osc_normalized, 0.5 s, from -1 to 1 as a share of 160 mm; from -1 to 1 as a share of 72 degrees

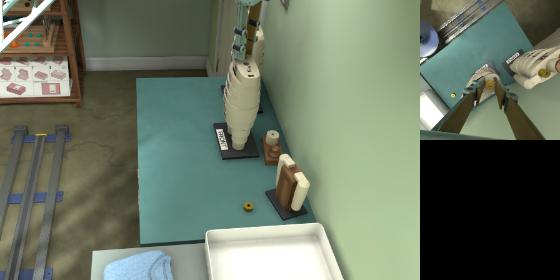R 1036 -109 327, 0 0 -100, 99 13 0, 34. Base. Camera 86 -809 1010, 57 48 -66, 68 -73 7

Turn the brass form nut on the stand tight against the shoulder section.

[0.002, 0.001, -0.001, 0.000, 0.000, 0.504, 0.84, 0.000, 0.000, 0.000]
